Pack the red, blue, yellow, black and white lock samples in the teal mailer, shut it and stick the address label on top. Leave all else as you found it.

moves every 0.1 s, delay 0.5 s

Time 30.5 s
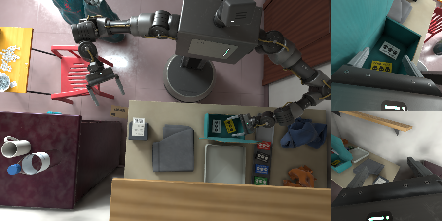C586 R440698277539523411419462455110e401730376 L602783246430567476469501595094e700726295

L552500497500480501500
L551501496499479500500
L550501493499480500500
L545503487499480500500
L540505479500480501500
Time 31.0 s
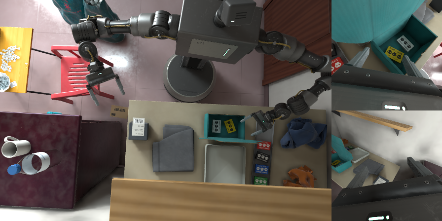C586 R440698277539523411420462455110e401730376 L627781244441566454439501579094e711719315

L530511469500480501500
L523517461499479500500
L518524458499479500500
L516527460499480500500
L514525466500483500500e488518469
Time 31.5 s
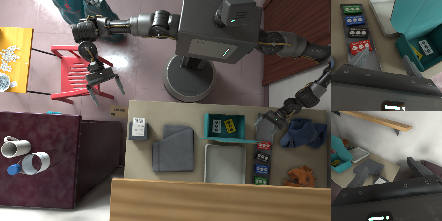C586 R440698277539523411419462455110e401730376 L650782241460565436416501554094e716713330

L510520473500486500500
L506511484499491500500
L502505494
hold
hold
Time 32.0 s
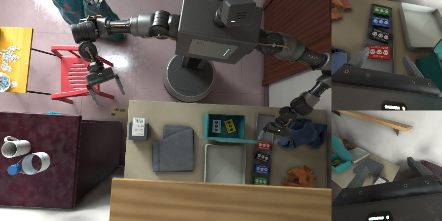C586 R440698277539523411419462455110e401730376 L660790224480565426404500526094e713720320

hold
L501513495
L502524491
L502529492
L502522496
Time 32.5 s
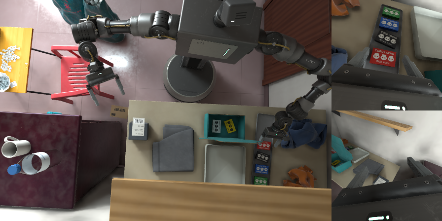C586 R440698277539523411419462455110e401730376 L663796217490564424401500513094e710724313

L501513500
hold
hold
hold
L500500500501500500490
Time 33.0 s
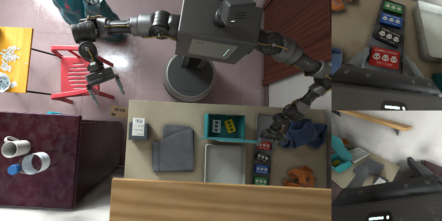C586 R440698277539523411419462455110e401730376 L664804214490564424401500513094e708727310

L500500500501500500490
L500500500500500500490
hold
L500500500500500500495
hold
hold
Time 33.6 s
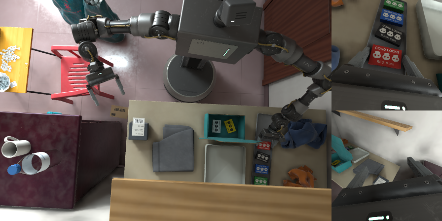C586 R440698277539523411419462455110e401730376 L664806214490564424401500513093e707729309

hold
L500492500500501500500
L499477500500503500500
L496464507500508500500
L491460518500514500500
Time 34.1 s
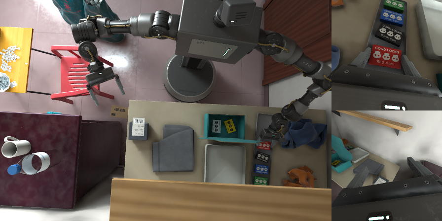C586 R440698277539523411419462455110e401730376 L664806214490564424401500513084e707729309

L487463530500519500500
L484467538500521500500
L483471543500522501500
L481475545500521501500
L476481542500521501500
L468488535500522500500
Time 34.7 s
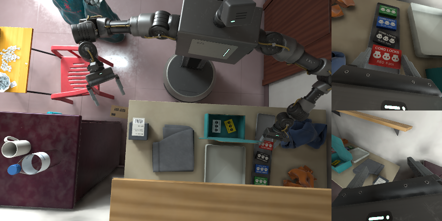C586 R440698277539523411419462455110e401730376 L663795217483564425403500523083e711723314

L459495525500522500500
L452498515500522500500
L447500509501521500500
L445499505501521500500
L444500503500521500500
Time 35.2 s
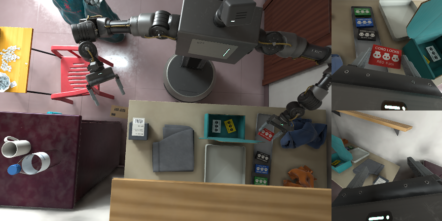C586 R440698277539523411419462455110e401730376 L654781237459564435416500554083e716713330

L444499503500521500500e483515457
L444500503500521500500e480511455
L445499503500521500500
L449500504500520500500
L457500503500517500500
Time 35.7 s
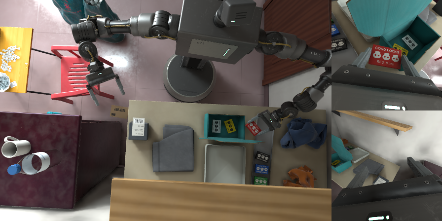C586 R440698277539523411419462455110e401730376 L631780244439565454440500580083e714717322

L470500502500512500500
L485500501
hold
hold
hold
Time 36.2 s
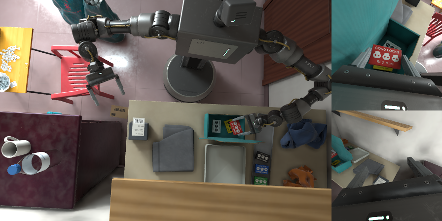C586 R440698277539523411419462455110e401730376 L605780246427564478471500596083e703723300

hold
L493510501500504500500
L485522502500508500500
L478534502500512500500
L475539501500514500500
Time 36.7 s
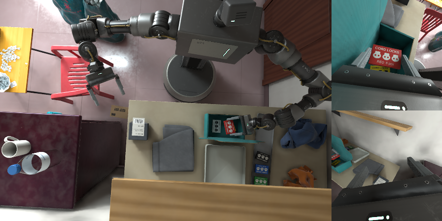C586 R440698277539523411419462455110e401730376 L597780246425564486482500598083e699725293

L475539502500513500500
L479535503500511500500
L486527502
L493518501
L498509500500500500500
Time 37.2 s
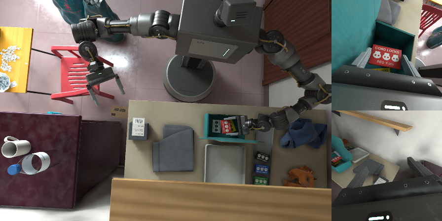C586 R440698277539523411419462455110e401730376 L592787247424564493491500600083e694729289

L499503500500500500510
L500500500
hold
hold
hold
